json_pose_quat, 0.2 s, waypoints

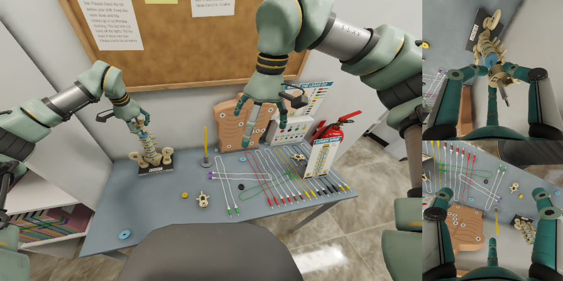R 432 -133 1220, 0 0 -100, 0 100 0, 142, tips 0 -82 147, 71 41 147, -71 41 147. L 602 309 1086, 25 4 -97, 34 93 13, 36, tips 0 30 146, 15 -9 143, -27 -16 146. Base. Camera 109 -1 1470, 72 -1 -69, -2 -100 0
{"right": {"position": [0.432, -0.133, 1.220], "rotation": [0.001, 0.000, -1.000, 0.000], "gripper": 0.142, "thumb": [0.000, -0.082, 0.147], "index": [0.071, 0.041, 0.147], "middle": [-0.071, 0.041, 0.147]}, "left": {"position": [0.602, 0.309, 1.086], "rotation": [0.123, 0.180, 0.975, 0.044], "gripper": 0.036, "thumb": [0.000, 0.030, 0.146], "index": [0.015, -0.009, 0.143], "middle": [-0.027, -0.016, 0.146]}, "base": [0.000, 0.000, 0.000]}

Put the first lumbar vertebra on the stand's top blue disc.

{"left": {"position": [0.601, 0.308, 1.050], "rotation": [0.180, 0.178, 0.965, 0.062], "gripper": 0.021, "thumb": [0.000, 0.021, 0.144], "index": [0.016, -0.010, 0.144], "middle": [-0.019, -0.005, 0.142]}}
